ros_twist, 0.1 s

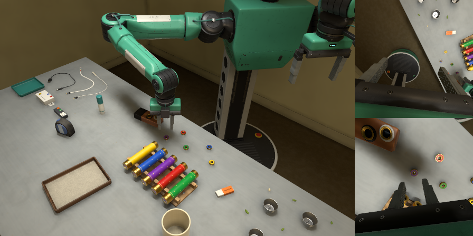R 395 -483 76, 0 -1 -100, 12 99 -1, 36. L 596 -90 392, 0 0 -100, 0 -100 0, 110. Camera 1181 -557 793, -75 11 -65, 14 99 1

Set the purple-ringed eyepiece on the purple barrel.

right_twist: {linear: {x: -0.008, y: 0.011, z: -0.050}, angular: {x: 0.00, y: 0.00, z: 0.00}}
right_gripper: {position: 0.036}
left_twist: {linear: {x: 0.000, y: 0.000, z: 0.000}, angular: {x: 0.00, y: 0.00, z: 0.00}}
left_gripper: {position: 0.110}
